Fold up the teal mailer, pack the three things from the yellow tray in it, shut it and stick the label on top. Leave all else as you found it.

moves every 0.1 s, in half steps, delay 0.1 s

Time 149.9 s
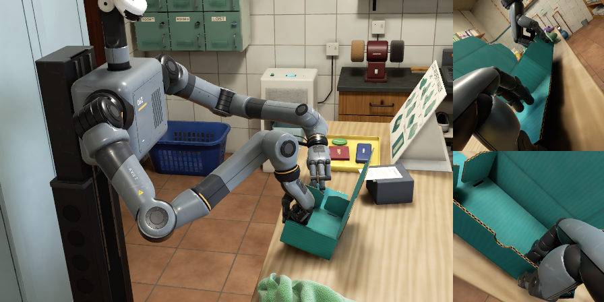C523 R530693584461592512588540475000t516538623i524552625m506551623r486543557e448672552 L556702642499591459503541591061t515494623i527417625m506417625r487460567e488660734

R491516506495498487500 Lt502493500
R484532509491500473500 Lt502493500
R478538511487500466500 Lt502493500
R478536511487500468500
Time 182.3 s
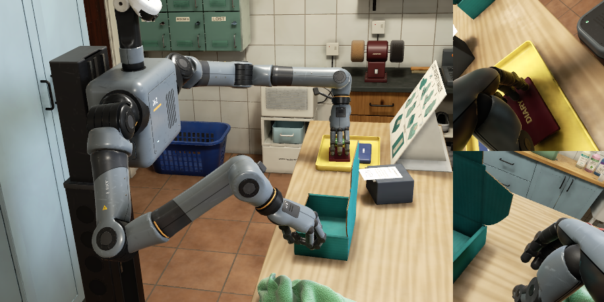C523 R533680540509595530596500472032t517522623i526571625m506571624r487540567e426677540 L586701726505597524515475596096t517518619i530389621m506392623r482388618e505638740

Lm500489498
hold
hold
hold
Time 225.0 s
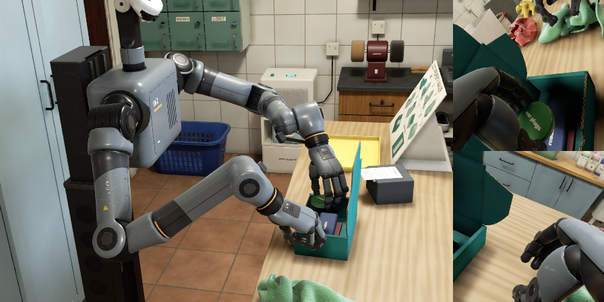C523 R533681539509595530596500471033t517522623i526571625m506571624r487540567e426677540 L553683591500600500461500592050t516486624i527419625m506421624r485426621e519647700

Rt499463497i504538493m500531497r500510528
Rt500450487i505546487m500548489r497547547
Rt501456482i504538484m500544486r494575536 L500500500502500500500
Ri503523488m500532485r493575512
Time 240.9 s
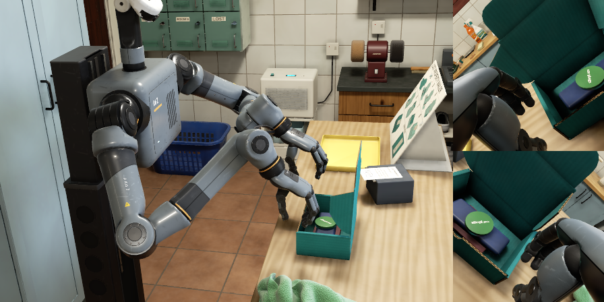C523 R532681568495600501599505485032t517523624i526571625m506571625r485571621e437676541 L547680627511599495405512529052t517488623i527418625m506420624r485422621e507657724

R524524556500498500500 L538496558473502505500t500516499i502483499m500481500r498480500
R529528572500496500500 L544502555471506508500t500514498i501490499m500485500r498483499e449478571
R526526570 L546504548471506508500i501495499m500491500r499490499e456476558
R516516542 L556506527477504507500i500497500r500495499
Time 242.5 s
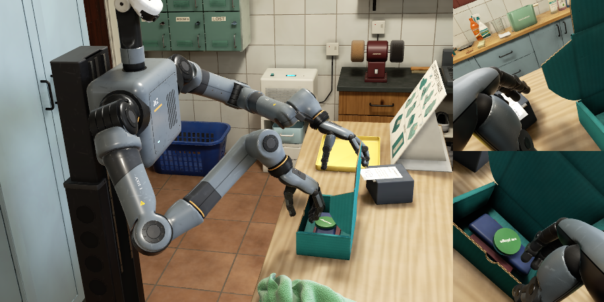C523 R538687584495600501599505487032t517523624i526571625m506571625r485571621e445678547 L575681637506593464405516526096t517513622i529394623m506393625r482393621e500654736

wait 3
L500500500
hold
Lr501508501
Lr503537497
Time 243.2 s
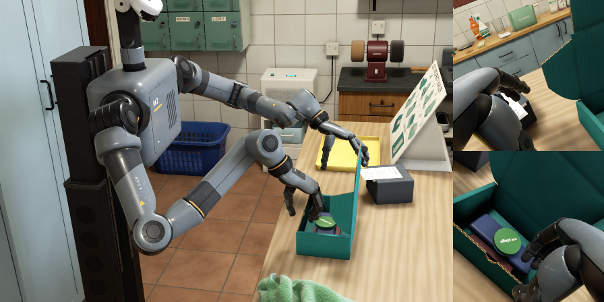C523 R538687584495600501599505487032t517523624i526571625m506571625r485571621e445678547 L575681637506593464405516526096t517513622i529394623m506393625r482393621e500654736

Lr505562472
Lr504556453
L500500500r502530451
Lr500507471
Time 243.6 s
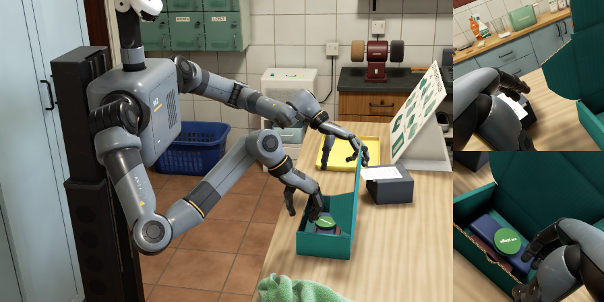C523 R538687584495600501599505487032t517523624i526571625m506571625r485571621e445678547 L575681637506593464405516526096t517513622i529394623m506393625r487453597e500654736

Lr500500490
Lr500499496
hold
hold
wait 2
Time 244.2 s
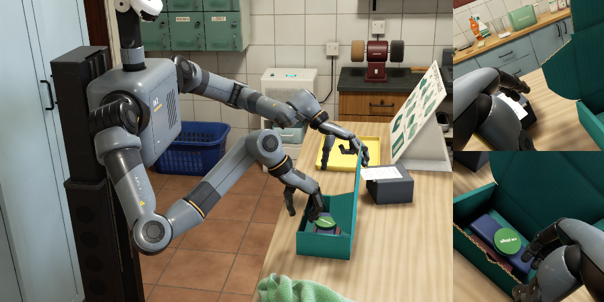C523 R538687584495600501599505487032t517523624i526571625m506571625r485571621e445678547 L575681637506593464405516526096t517513622i529394623m506393625r487459567e500654736

hold
R496524503
R495548503
R495554503
R496546503
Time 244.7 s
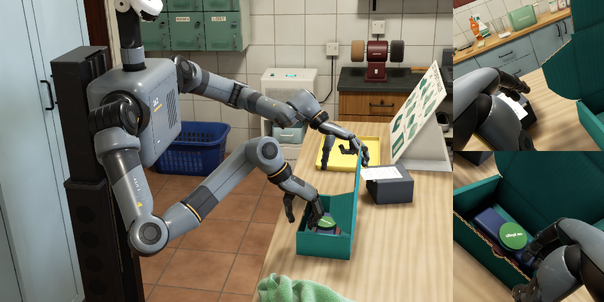C523 R538693585495600501599505487032t517523624i526571625m506571625r485571621e443679547 L575681637506593464405516526096t517513622i529394623m506393625r487459567e500654736

R500528500
hold
hold
Rt500503500i500497500m500497500r500497500
Rt500505500i500495500m500495500r500494500
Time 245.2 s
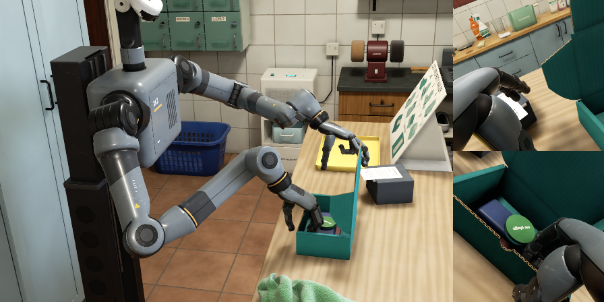C523 R538698585495600501599505487032t517523624i526571625m506571625r485571621e440680548 L575681637506593464405516526096t517513622i529394623m506393625r487459567e500654736

Rt500505500i500495500m500495500
Rt500505500i499495500m500495500r501494500
Rt500504500i499495500m500495500r501494500
Rt500504500i499495500m500495500r501494500
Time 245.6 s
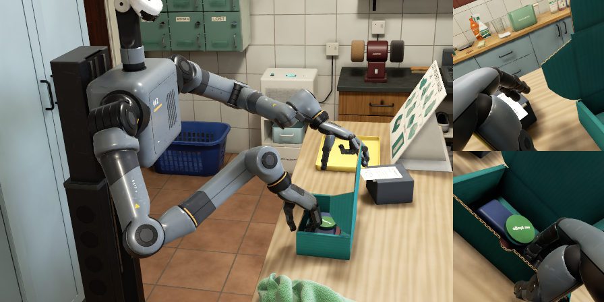C523 R538698585495600501599505487021t517528624i525566625m506565625r486565621e440680548 L575681637506593464405516526096t517513622i529394623m506393625r487459567e500654736

Rt500505500i499494500m500495500r501494500
Rt500505500i499494500m500495500r501494500
Rt500505500i499494500m500495500r501494500
Rt500505500i499494500m500494500r501494500
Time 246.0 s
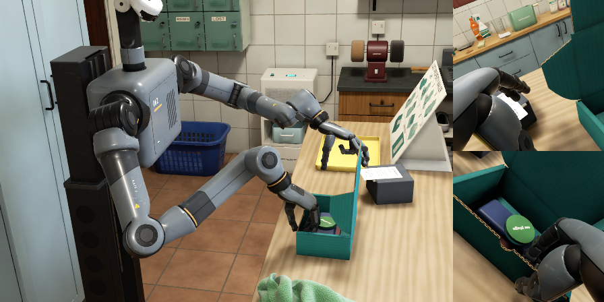C523 R538698585495600501599505487010t517533624i525559625m506559625r486558621e440680548 L575681637506593464405516526096t517513622i529394623m506393625r487459567e500654736

Rt500505500i499494500m500494500
Rt500505500i500499500m500495500
Rt500502499i500496498m500499499r500497499
R498502500t502514495i499489496m500497498r500495499
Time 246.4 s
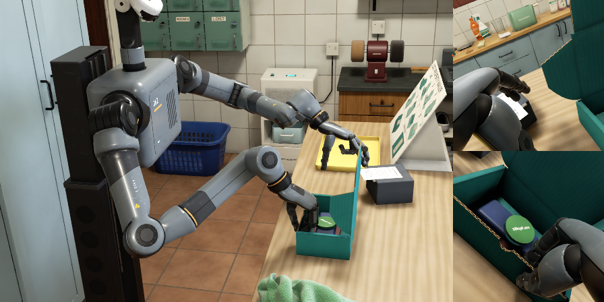C523 R538698585495600501599505487000t517537624i524555626m506553625r487552621e440680548 L575681637506593464405516526096t517513622i529394623m506393625r487459567e500654736

Rt503526487i499482492m500493495
Rt505534482i498478490m500490495r500495498
Ri498478489r500494497
hold
Ri498478489
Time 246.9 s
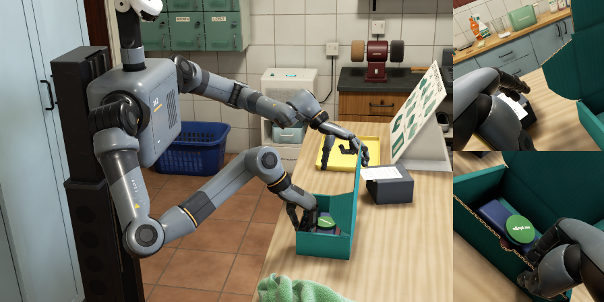C523 R538698585495600501599505487000t517539623i524554625m506552624r487549621e440680548 L575681637506593464405516526096t517513622i529394623m506393625r487459567e500654736

R498498500
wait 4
R500504500
R500508500
R498514500
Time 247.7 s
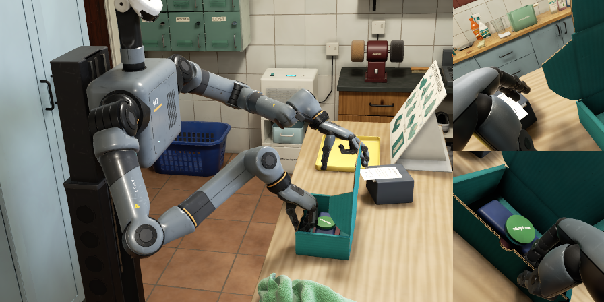C523 R538698585495600501599505487000t517539623i524553625m506552624r487549621e439680548 L575681637506593464405516526096t517513622i529394623m506393625r487459567e500654736

R498520500
R498524500
R498528500
R498530498
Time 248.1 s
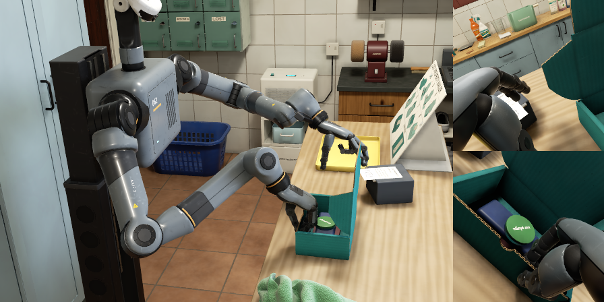C523 R538699585497600501599503487000t517539623i524553625m506551624r487549621e439680548 L575681637506593464405516526096t517513622i529394623m506393625r487459567e500654736

hold
R498530498
hold
hold
R498532500
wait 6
L505502493
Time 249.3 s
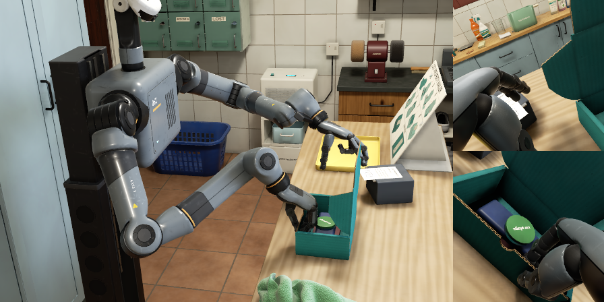C523 R538699585497600501599503487000t517539623i524553625m506551624r487548620e439680548 L575681637506593464405516526096t517513622i529394623m506393625r487459567e500654736

L507504464498500500500
L506506438498502500500
L491504445
L471502469498500500500
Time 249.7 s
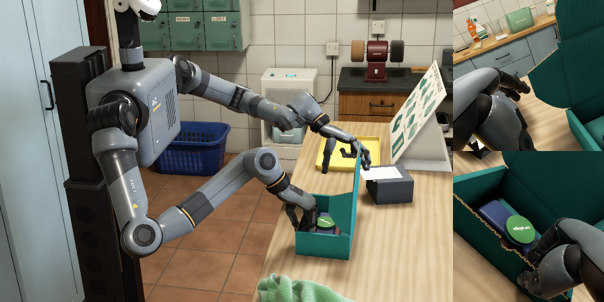C523 R538699585497600501599503487000t517539623i524553625m506551624r487548620e439680548 L574681629506593463405517527096t517513622i529394623m506393625r487459567e502656731

R498532498 L457504490496500501500e484508513
L450504496494502501500
L449504488492504502500
L450506475489504504500
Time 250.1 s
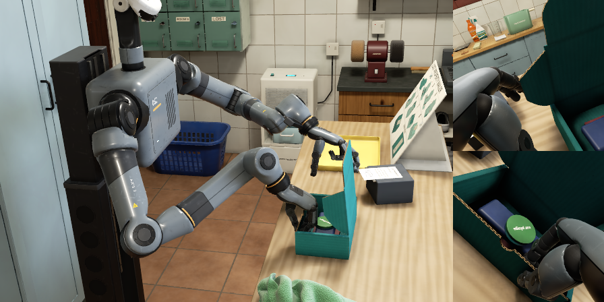C523 R538699585497600501599503487000t517539623i524553625m506551623r487548620e439680548 L565681627505591460405517526096t517513622i529394623m506393625r487459567e500659732

L460506463486504503500
L472508453485504499500
L485508444487498494500
L494510440488492492500
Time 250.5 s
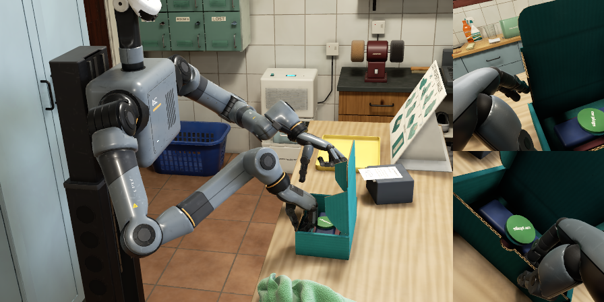C523 R538699585497600501599503487000t517539623i524553625m506551623r487548620e439680548 L557682619505587451405520525096t517513622i529394623m506393625r487459567e496665731

L506510440492488491500
L518510445496486491500e505528442
L524508456498488490500e507516452
L529508470498492492500i500500499e507508466
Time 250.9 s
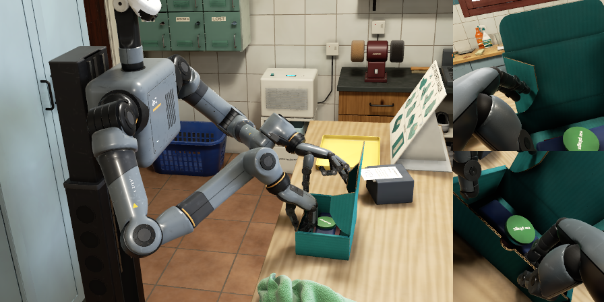C523 R538699585497600501599503487000t517539623i524553625m506551623r487548620e439680548 L558683608516583447405527514096t517513622i529395624m506393625r487459567e495673719

L531508480499496494500
R498534498 L529508484499500494500i500500499
L518506490i500503501
L509504494i499505502
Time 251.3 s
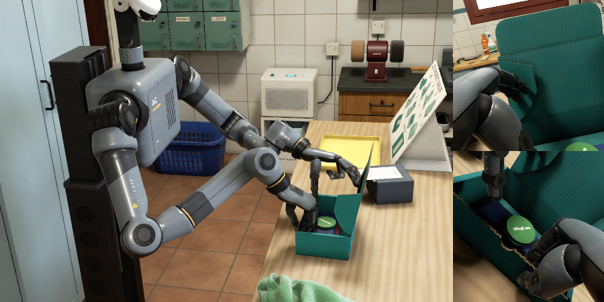C523 R538699585497600501599503487000t517539623i524553625m506551623r487548620e439680548 L564684604522582447406532511096t517513622i529396623m506394625r487459567e496674713

Li500502502
Li500498500m500497499
Li501495499
Lm500496499
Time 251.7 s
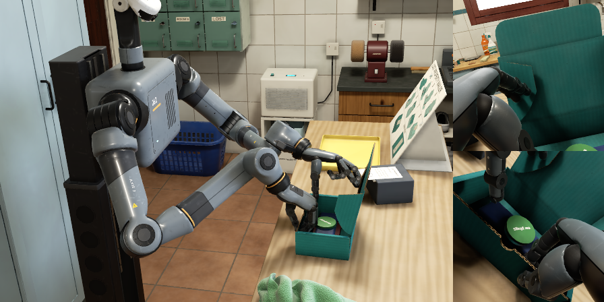C523 R538699585497600501599503487000t517539623i524553625m506551623r487548620e439680548 L564684604522582447406532511096t517513622i529398625m506395625r487459567e496674713

hold
L506504499i500496499m500496500
Li500496499
hold
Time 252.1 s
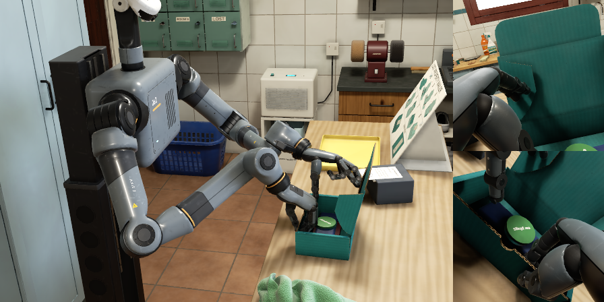C523 R538699585497600501599503487000t517539623i524553625m506551623r487548620e439680548 L564684604522582447406532512096t517513622i529395624m506393625r487459567e496674713

Li500497499
L504504501
L488500513501502506500
L471498526502506512500
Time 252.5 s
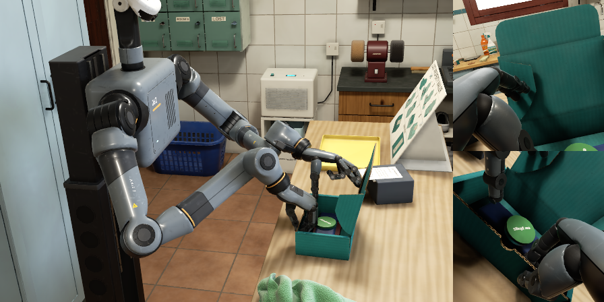C523 R538699585497600501599503487000t517539623i524553625m506551623r487548620e439680548 L563684604521582447406532512096t517513622i529393623m506392625r487459567e496674713

L469498539503512514500m500501500
L479498547504514511500m500502500
L492496553506514511500
L503492555510514510500
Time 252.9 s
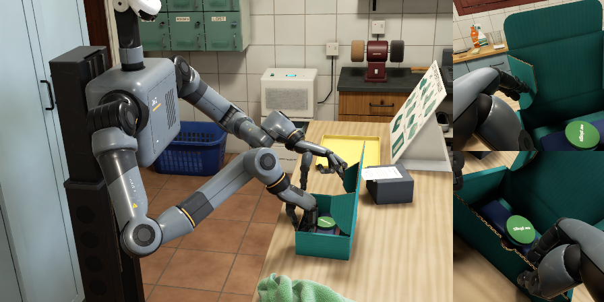C523 R538699585497600501599503487000t517539623i524553625m506551623r487548620e439680548 L556682613510584447405524520096t517513622i529392623m506392624r487459567e494671723

L511486555516510507500i500501500e516444552
L515474554521506502500t500490502i500504501m500503500
L511458555524506497500t500485502i499509502m500509500
L506448550523510493500t500484501i499513501m500512500
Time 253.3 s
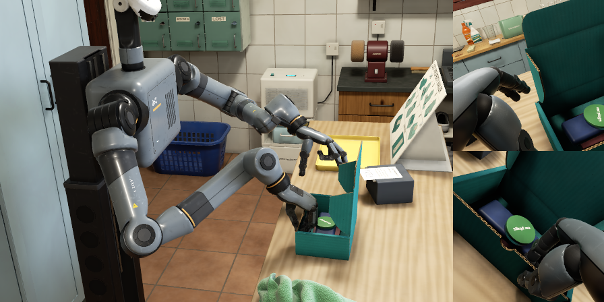C523 R538699585497600501599503487000t517539623i524553625m506551623r487548620e439680548 L557678626504591458406518529096t517509623i529395623m506394624r487459567e497660734

L512456530508512490500t500494500i499515501m500512500
L520470510492512489500t500496500i499506500m500511500
L526486497480514490500t500490500i500503500m500505500r500500499
L530494488473514489500t500498500i500502500r500501500
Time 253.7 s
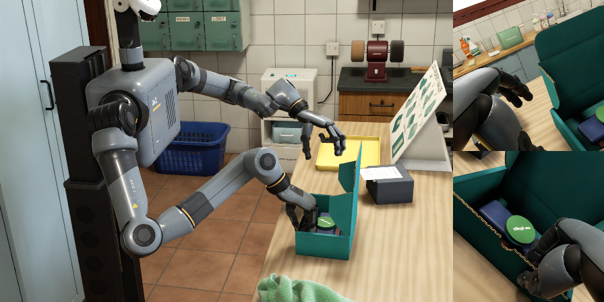C523 R538699585497600501599503487000t517539623i524553625m506551623r487548620e439680548 L560669632508591459411525538072t517497623i528409625m506409624r487459567e497652741

L532496485469514488500m500501500
L530496486467514488500r500500501
L530498488469514488500
L530498488469514490500
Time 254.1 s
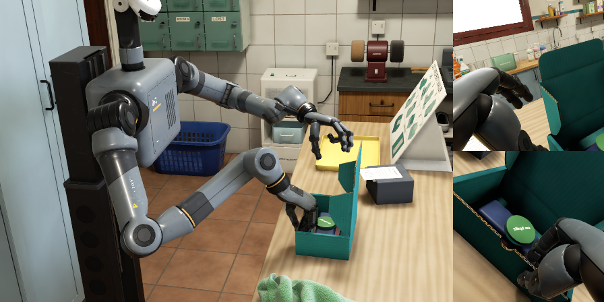C523 R538699585497600501599503487000t517539623i524553625m506551623r487548620e439680548 L565666629510578438418542539068t517495623i527411625m506410624r487460567e493656742

L530498488469514490500
L530498486469514488500
L530498486469514488500
L530498488467514490500
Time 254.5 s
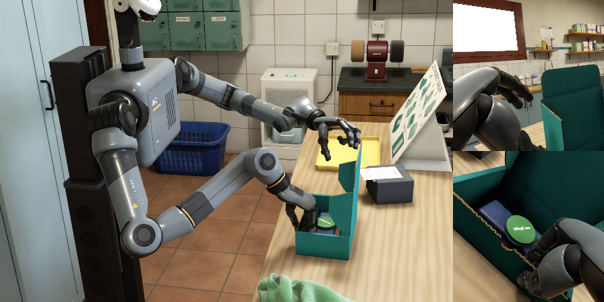C523 R538699585497600501599503487000t517539623i524553625m506551623r487548620e439680548 L571664626508560421427558536068t517496623i527411625m506410624r487460567e493657741

L531498490467514490500
L533498489469514488500
L533498489469514488500
L530500488469516490500
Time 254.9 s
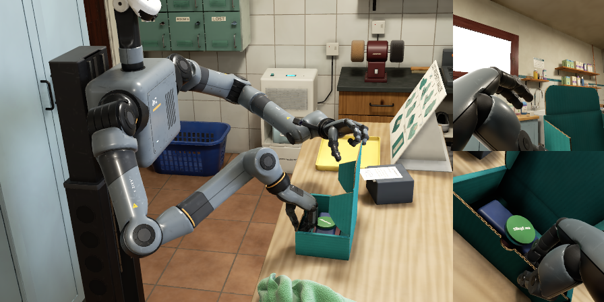C523 R538699585497600501599503487000t517539623i524553625m506551623r487548620e439680548 L577663623504539408436572528068t517496623i527411625m506410624r487460567e500650739

L530500488469516490500
L528500488471514489500
L519502492482508493500
hold
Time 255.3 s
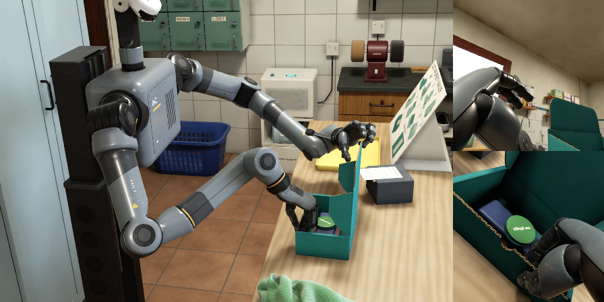C523 R538699585497600501599503487000t517539623i524553625m506551623r487548620e439680548 L582661621496518402445582518068t517496623i527411625m506410624r487460567e508650728

L504504497
hold
hold
hold
L508504498
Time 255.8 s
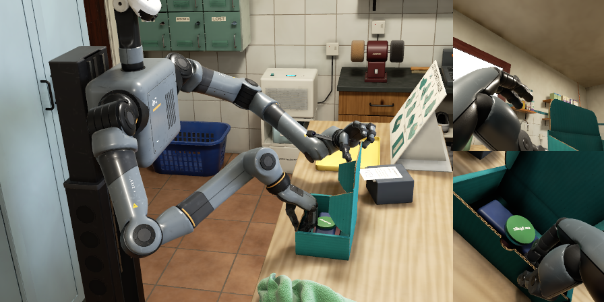C523 R538699585497600501599503487000t517539623i524553625m506551623r487548620e439680548 L581661621496517402445582517068t517496623i527411625m506410624r487460567e509651727

L510506498
L509506496
hold
hold
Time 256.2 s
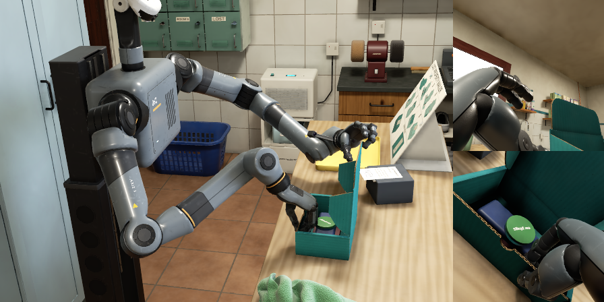C523 R538699585497600501599503487000t517539623i524553625m506551623r487548620e439680548 L582661621496517402445582517068t517496623i527411625m506410624r487460567e509651726

L503504493
L498504480497498505500
L495506464496498509500
L493506456495498507500
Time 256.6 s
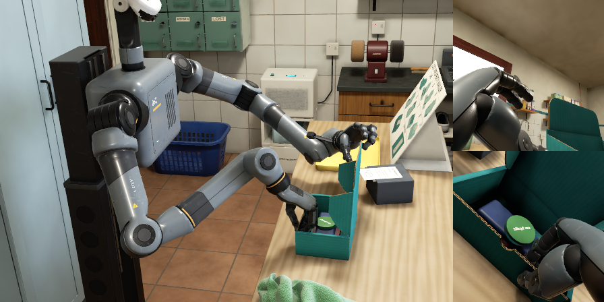C523 R538699585497600501599503487000t517539623i524553625m506551623r487548620e439680548 L581662618496516401443581515068t517496623i527411625m506410624r487460567e509652725

L493504456
L494502460503502493500
L497500466507508486500
L500498469515514481500
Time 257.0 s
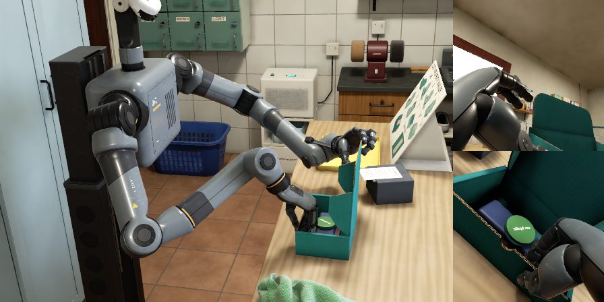C523 R538699585497600501599503487000t517539623i524553625m506551623r487548620e439680548 L579661610495516401445582516069t517496623i527411625m506410624r487460567e509655721

L501498473518518478500
L502498477518516476500
L500498480515516475500t499499500
L498500482508514470500t499498500
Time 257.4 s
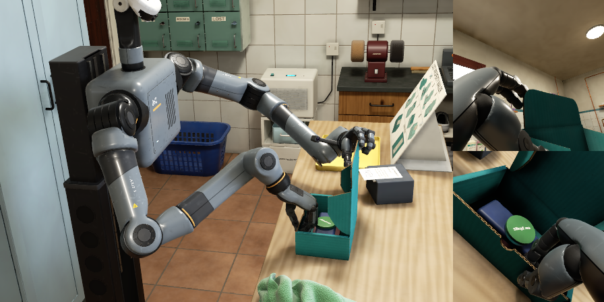C523 R538699585497600501599503487000t517539623i524553625m506551623r487548620e439680548 L578661605488529405463587532070t518497623i527411625m506410624r487460567e515648716

L499500486502512467500
L498502488500510467500t498497501
L496502491501508465500i500501500
L495502493503504465500
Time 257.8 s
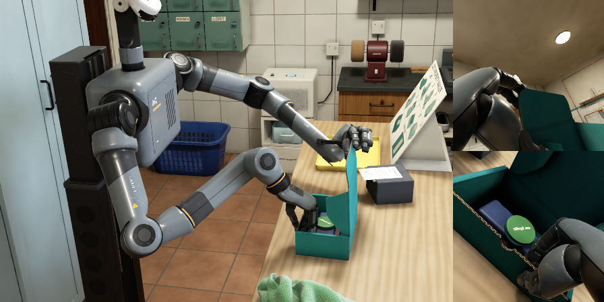C523 R538699585497600501599503487000t517539623i524553625m506551623r487548620e439680548 L576660603487534407487593536070t519497624i527410625m506410624r487460567e518645710

L493502493505500464500t497498500
L493504493507500464500t497494500i500503500m500503500r500500499
L493504493507500462500t497489500i500506501m500505500r500500497
L495504493509498462500t496485500i499508501m500507500
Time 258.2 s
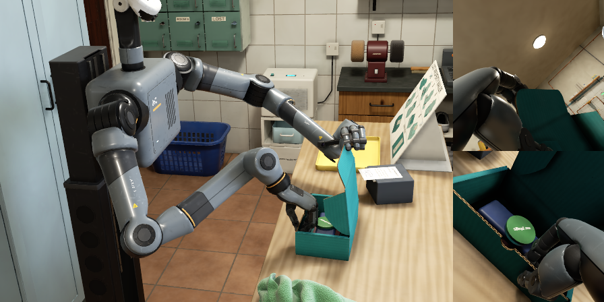C523 R538699585497600501599503487000t517539623i524553625m506551623r487548620e439680548 L573660603496540409512591540069t522496624i527410624m506412624r487460567e518644711

L495506493511498463500t496488500i499507501m500504500r500500497
R494534501499498506500 L492506491513500463500t495493500i500506500r500500497
L492508489515500464500t495498499i500502500m500498500r500500497
L491510487518500466500t495501499m500497500r500500497e506472511
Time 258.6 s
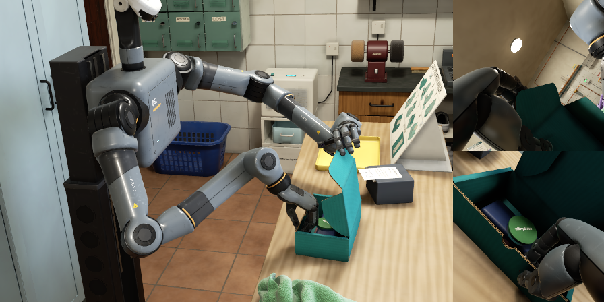C523 R538699585497600500599503487000t517539623i524554625m506551623r487547620e439680548 L571661602508547412534582547057t522489625i527414625m506417624r487459563e518641714

L494514489520500465500t495502499i500499500m500496500
L494514489520498465500t495503500i500499500r500499499
L496516489522496467500t495504500i500498500r500499501
L498520488522494469500t495501500i500504500m500504500r500500502
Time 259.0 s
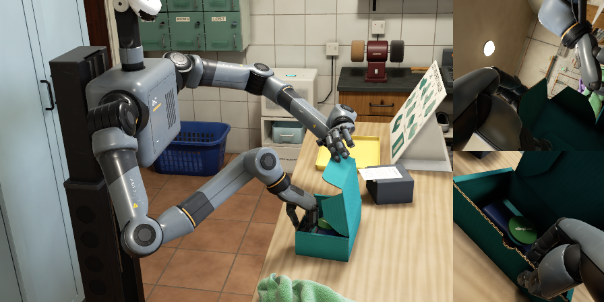C523 R538699585497600500599503487000t517540623i524554625m506551623r487547620e439680548 L569662601521555419551565557059t522489624i527413625m506413624r487459560e519636717

L500524488521492471500t495502500m500504500r500500503
L500526488521488471500i500504500r500501502
R496536501501500506500 L500524488519486474500r500500502
L503518493513490483500
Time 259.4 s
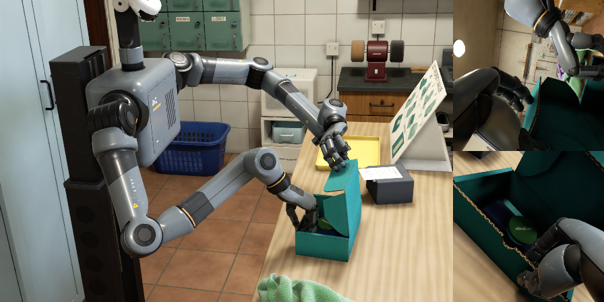C523 R538699585497600500599503487000t517539623i524554625m506551623r487547620e439680548 L568666599539560430558543569056t518489624i527415625m506417624r487459563e519631720

hold
Lr500500501
L507508496500500502500
L508502500495504513500
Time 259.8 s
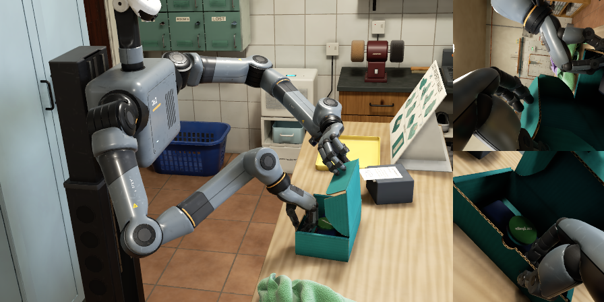C523 R538699585498600500599503487000t517539623i524554625m506551623r487547620e439680548 L568666599544560433558538572058t518490624i527415625m506417624r487459564e519630721

L509494504487510525500
L512490508482510530500t499504500i500497500m500495500
L512492508482508530500t499499500i500502500m500501500r500500501
L514492507482504530500m500501500
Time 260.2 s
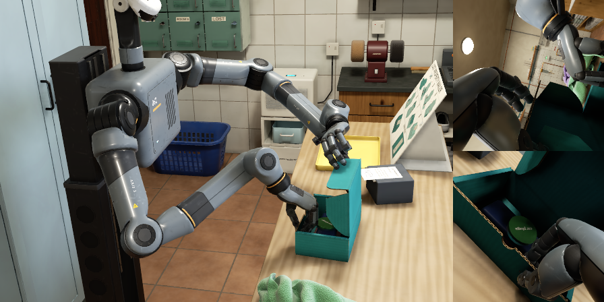C523 R538699585497600500599503487000t517539623i524554625m506551623r487547620e439680548 L569664600529559425553555564063t517493624i527413625m506415624r487459565e519632720

L514494507480500531500
L514496509482498532500
L515496511484498534500
L517496513484498534500i500502500
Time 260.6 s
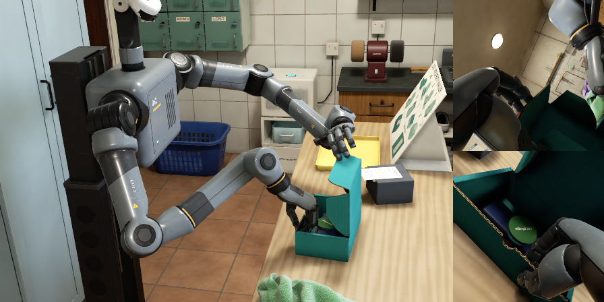C523 R538699585497600500599503487000t517539623i524554625m506551623r487547620e439680548 L570662602516554417538574555059t517492624i527415625m506417624r487459566e518637719

L518496517486496533500
L518498527491496528500
L520498539496496521500t500503500i500495500m500495500
L521500553499494516500t500502500i500496500m500496500r500501501
